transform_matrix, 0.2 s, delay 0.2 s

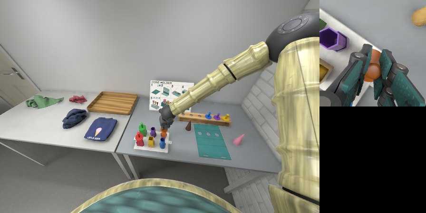R 625 44 943, 33 11 -94, 32 -95 0, 15. Base. Camera 134 11 1570, 74 10 -66, 13 -99 0
matrix: 0.888 0.323 0.327 0.625 0.303 -0.946 0.112 0.044 0.346 -0.001 -0.938 0.943; gripper: 0.015
base: 0.000 0.000 0.000

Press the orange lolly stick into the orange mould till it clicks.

matrix: 0.887 0.324 0.328 0.625 0.304 -0.946 0.113 0.044 0.346 0.000 -0.938 0.928; gripper: 0.000
